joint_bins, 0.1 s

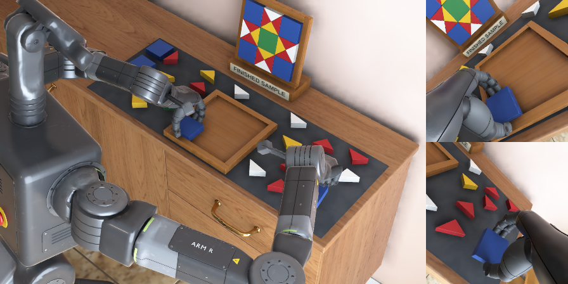R joints 87 65 -80 105 70 -55 24, 555 -285 61, 0 0 -100, 94 34 0, 54, tips 15 14 124, 24 83 126, 6 82 125, -10 41 58, -22 41 53. L joints 69 29 -70 120 29 -105 83, 480 81 32, 0 0 -100, -98 -18 0, 58, tips 15 -10 124, 24 -83 126, 6 -83 126, -10 -42 58, -21 -41 52. Torso joints 171. Camera -265 -959 1292, 43 54 -72, 78 -63 0

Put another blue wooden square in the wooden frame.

129 117 129 129 119 121 143 103 128 128 128 128 128 128 128 128 128 127 129 128 128 128 128 129 128 129 129 129 127 128 170 128 128 128 128 128 128 128 128 128 128 128 128 128 128 128 128
